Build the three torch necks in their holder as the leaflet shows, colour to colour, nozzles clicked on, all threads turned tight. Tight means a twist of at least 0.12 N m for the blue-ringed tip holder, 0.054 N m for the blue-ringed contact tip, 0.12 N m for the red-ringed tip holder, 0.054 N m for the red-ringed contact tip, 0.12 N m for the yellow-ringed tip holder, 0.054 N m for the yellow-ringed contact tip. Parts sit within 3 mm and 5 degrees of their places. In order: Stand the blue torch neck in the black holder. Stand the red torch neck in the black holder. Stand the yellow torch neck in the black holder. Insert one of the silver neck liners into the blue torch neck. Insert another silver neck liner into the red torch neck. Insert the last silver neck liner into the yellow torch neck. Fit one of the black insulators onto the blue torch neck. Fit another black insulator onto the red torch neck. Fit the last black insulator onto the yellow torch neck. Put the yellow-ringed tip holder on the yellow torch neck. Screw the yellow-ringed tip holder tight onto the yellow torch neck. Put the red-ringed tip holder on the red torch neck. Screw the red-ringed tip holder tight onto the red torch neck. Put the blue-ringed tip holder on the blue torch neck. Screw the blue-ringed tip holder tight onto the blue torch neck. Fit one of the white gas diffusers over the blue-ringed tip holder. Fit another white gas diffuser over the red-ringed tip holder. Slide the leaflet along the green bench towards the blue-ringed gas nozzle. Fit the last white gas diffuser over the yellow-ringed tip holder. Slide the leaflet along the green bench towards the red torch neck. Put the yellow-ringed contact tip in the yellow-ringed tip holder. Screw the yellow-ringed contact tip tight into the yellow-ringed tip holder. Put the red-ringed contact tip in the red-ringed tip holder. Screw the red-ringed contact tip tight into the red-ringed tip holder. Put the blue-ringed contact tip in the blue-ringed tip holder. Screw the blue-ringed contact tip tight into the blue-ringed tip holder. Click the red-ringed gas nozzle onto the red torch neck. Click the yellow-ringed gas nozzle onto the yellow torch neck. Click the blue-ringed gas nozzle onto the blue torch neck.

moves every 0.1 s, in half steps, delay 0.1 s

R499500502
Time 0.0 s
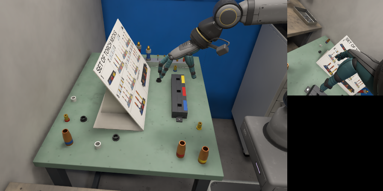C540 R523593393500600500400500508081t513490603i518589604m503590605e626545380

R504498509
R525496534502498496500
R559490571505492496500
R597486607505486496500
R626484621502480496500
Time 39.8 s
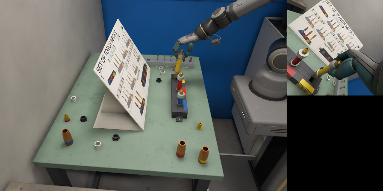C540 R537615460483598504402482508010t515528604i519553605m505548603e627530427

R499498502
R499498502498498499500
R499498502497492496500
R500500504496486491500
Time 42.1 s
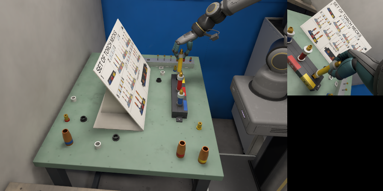C540 R537615461493600501400493496010t513528603i520553605m506549604e624530429

hold
hold
R499500502
hold
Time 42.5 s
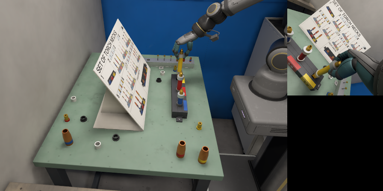C540 R537616461493600502400493498010t513528603i520553605m506549604e624530429

hold
R499498502
Rt500513496i498488496m500497500
hold
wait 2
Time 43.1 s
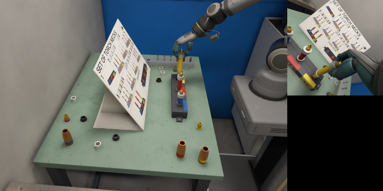C540 R537615461493600502400493498010t512527604i519552605m506549605e624530429

R497498501500496500500
R496498503499490502500
hold
R497498501500494500500t503514495i499489496m500497498
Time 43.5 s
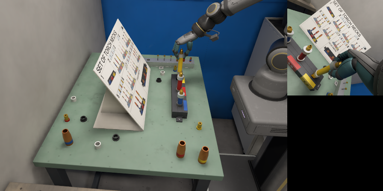C540 R537615461492600501400492494010t512527604i519552605m506549605e623530429

hold
hold
hold
hold
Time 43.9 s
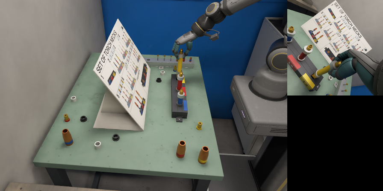C540 R537615461493600501400493493010t512528604i521552605m506549604e623530429

hold
hold
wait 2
R500498500502506501500
R500498500504512502500
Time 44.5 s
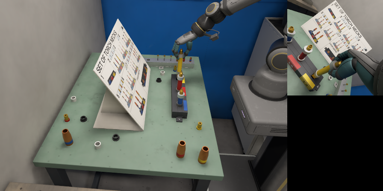C540 R537615461493600502400493494010t512528603i521552605m506549604e623530429

R500498500504516502500
R500498500504514502500
R500500500502510501500
hold
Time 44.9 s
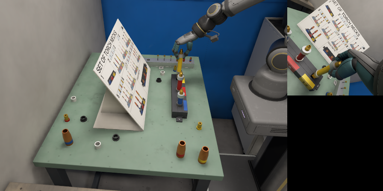C540 R537615461492600504400492502010t512528603i521552605m506549604e625530428

hold
hold
Rt504514496i497489496
hold
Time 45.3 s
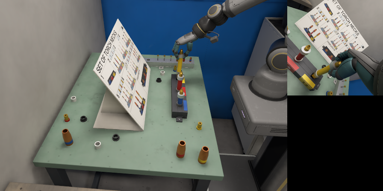C540 R537616461492600504400492503010t513527604i520552605m506549604e625530428

hold
hold
hold
R501498503500496500500
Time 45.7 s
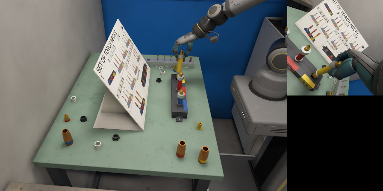C540 R537616461492600504400492503011t514527604i519552605m506548604e625530428

R501496503500492500500
R501498503500490500500
Rt501514495m499498500
hold
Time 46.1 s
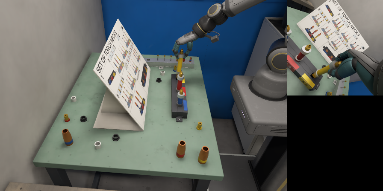C540 R537615461492600504400492499011t514527604i519552605m506548604e625530428

hold
hold
hold
hold
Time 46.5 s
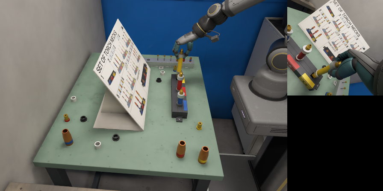C540 R537615461492600504400492498010t513527604i519552605m505548605e624530428

hold
hold
R498504499
R496512498503500499500
R496514498
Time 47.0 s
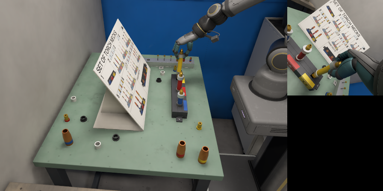C540 R537616461492600504400492498010t513527604i519552605m505548605e624530429

R498514499
R500516500t501514496m500497499
R500524500
R500530500
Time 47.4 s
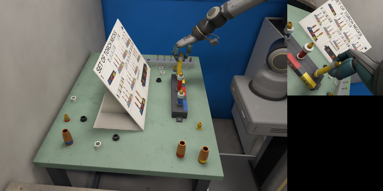C540 R537620460492600505400492498010t513527604i519552605m505548605e623530429

R499530502
R499522502
hold
R500504500
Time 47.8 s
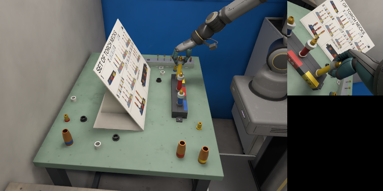C540 R537624461492600505400492498010t513527604i519552605m505548605e620530431

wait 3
Rt501510497i499491497m500498499
Rt500504499i500497499m500499500
Rt500499500i500501500m500501500
Rt500499500i500501500
R497502501t500498500i499502500m500502500
Rt500498500i500502500m500503500
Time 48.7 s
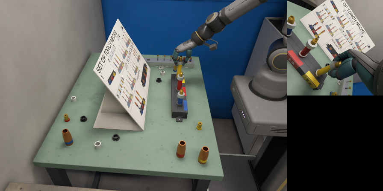C540 R537624461492600505400492498014t512526604i519554605m505549605e620530431

Rt500494500i500506500m500508500
Rt500489500i500511500m500514500
Ri500509500m500513500
Rt500493500i501505500
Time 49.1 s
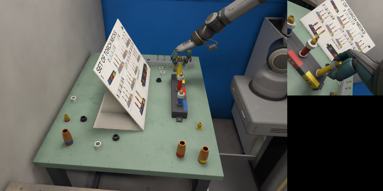C540 R537624461492600505400492498034t512516604i519564605m505562605e620530431

Ri501502500
hold
R500496500
R500484500
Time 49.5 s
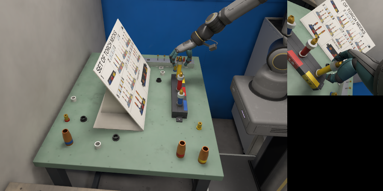C540 R537624461492600505400492498040t512513604i520566605m505566605e620530431

R500468500
R499450502
R499440502
R499438502
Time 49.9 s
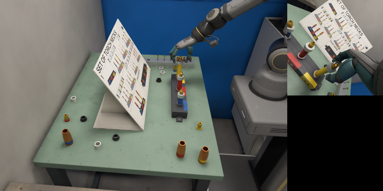C540 R537616460492600505400492498040t512513604i520566605m505566605e624530429

R499446502
R500458500
R499470502
R499482502
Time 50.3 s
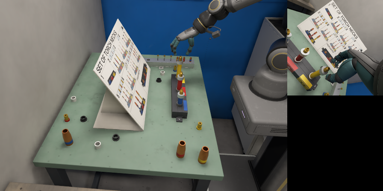C540 R537609461492600505400492498040t512513604i520566605m505566605e627530426

hold
R498496499
hold
hold
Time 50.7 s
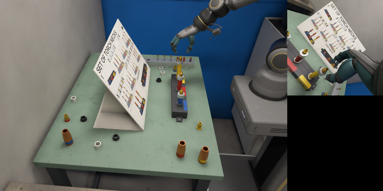C540 R537608460492600505400492498040t512513604i520566605m505566605e628530426

R499500502
hold
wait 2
R496496520499502497500t501504500i500497500m500498500
R495494543t501506500i500492500m500492500
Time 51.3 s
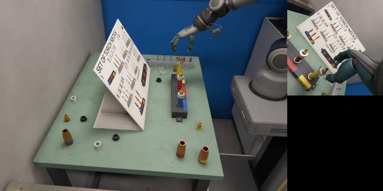C540 R537608461492600505400492498039t512514604i520565605m505565605e628530426

R490502577497506496500i500489500m500489500
R487516602496508495500t500504500i500495500m500496500
R487534625495510493500t500504500i500496500m500496500
R485546636495510493500
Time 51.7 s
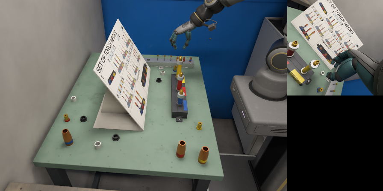C540 R535610475495600503400495502025t513520604i520557605m505557605e619530433

R487558629497510494500t500504500
R487564616497510494500t500502500i500498500
R490568595t500508498i499495499m500496499
R492566578499506497500t500501500i500499500m500499500
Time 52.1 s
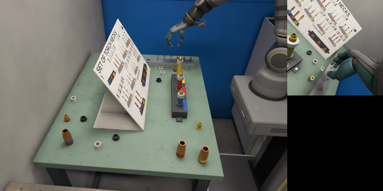C540 R534620495499600501400499507017t513524604i520553605m505554605e606535445

R494562553i500501500
R497556535500504500500
R498546517
R500534509
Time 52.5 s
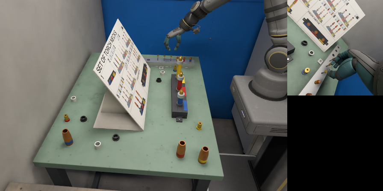C540 R533630503500600500400500509018t513524604i520554605m505554605e601539453

R499520502
R500510500
R498504499
hold
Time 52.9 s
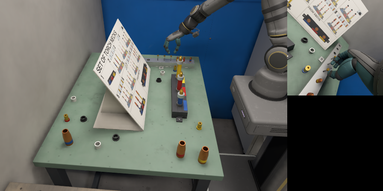C540 R533632503500600500400500509018t513524604i520554605m505554605e600540454

hold
hold
R500514500
R500526500499500497500
R500532500
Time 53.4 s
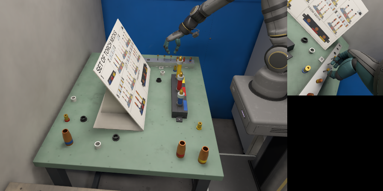C540 R533634503500600500400500509018t513524604i520554605m505554605e599541455

R498526499
R500516500
R500508500
hold
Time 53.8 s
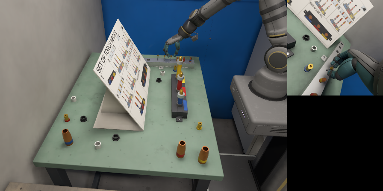C540 R533637503501600500400501509018t513524604i520554605m505554605e598542456

hold
hold
Rt500503500i500497500m500498500
Rt500505500i500495500m500496500
Ri500495500m500496500
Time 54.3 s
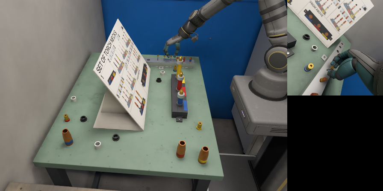C540 R533638503501600500400501509012t513527604i520551605m505552605e598542456

Rt500505500i500495500m500496500
Rt500504500i500495500m500496500
Rt500504500i500495500m500495500
Rt500504500i500494500m500495500
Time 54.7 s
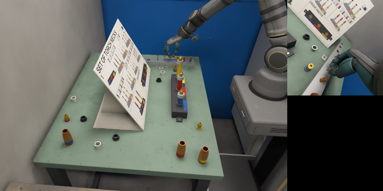C540 R533638503501600500400501509003t513531605i520546606m505547605e598542456

Rt500502500m500495500
Rt500503499i499498499m500500499
Ri499500499
R500498500i499501499
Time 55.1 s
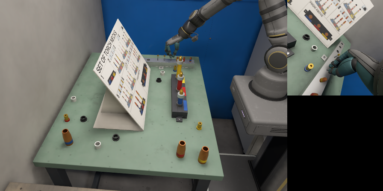C540 R533638503501600500400501509001t513531605i520543606m505547605e598542456

R500478500i500502500m500499500
R498450499
R498412495
R500384484
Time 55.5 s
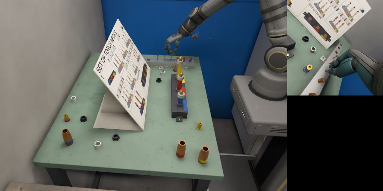C540 R533629502501600500400501509001t512531605i519543606m505547606e600540453

R499366456
R499364427
R500378395500500500500
R499396372
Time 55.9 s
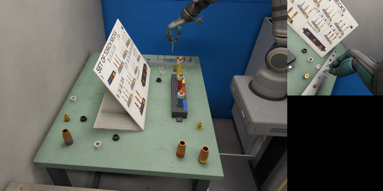C540 R533607490500600500400500509001t512531605i519543606m505546606e609533441

R500418354
R499436342
R499454335
R499468331
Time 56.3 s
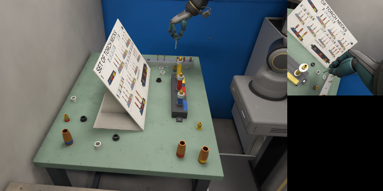C540 R533597464500600501400500509001t512531605i519543606m505547606e624530429

R499482331
R498492333
R500504341
R499514351497500501500e525506466
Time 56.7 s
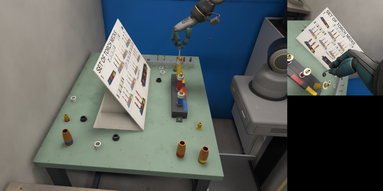C540 R533596437501600501400501509001t512531605i519543606m505547606e633531423

R500524370
R498532390
R498536415
R499540438
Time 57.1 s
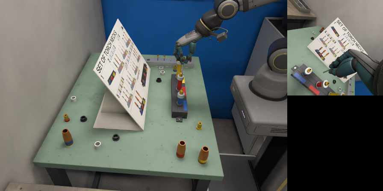C540 R533601419500600500400500509001t512531605i519543606m505547606e634532418

R499538463
R499532481
R498522495
hold
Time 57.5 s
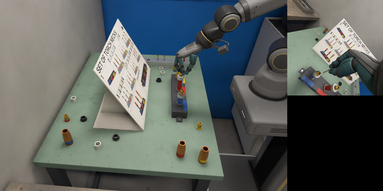C540 R533606415500600500400500509001t512531605i519543606m505547606e632531418

hold
hold
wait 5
R498508499
R498518499
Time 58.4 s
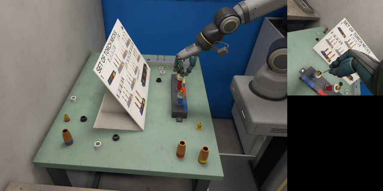C540 R533607415500600500400500509001t512531605i519543606m505547606e632531418

R498522499
R498520499
R500516500
R499512502
